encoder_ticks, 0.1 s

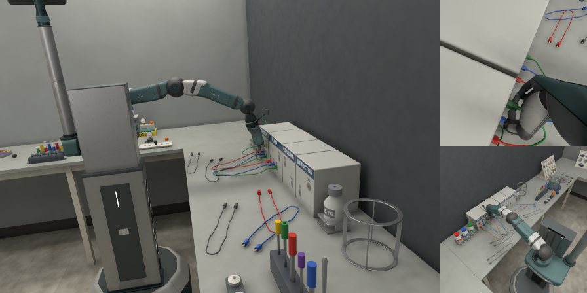R joints 99 72 44 52 98, -27 -734 95, 55 -34 -76, -79 10 -61, 7, tips 16 31 105, 18 61 107, 7 45 63. Torso joints 690. Base. Camera -1487 -340 588, 95 -11 -30, -14 -99 -8
3176,2868,2548,2637,3159,7,16,31,105,18,61,107,7,45,63,690,0,0,2048

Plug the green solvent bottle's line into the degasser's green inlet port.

3179,2834,2619,2593,3115,11,17,29,106,17,65,107,7,43,71,690,0,0,2048
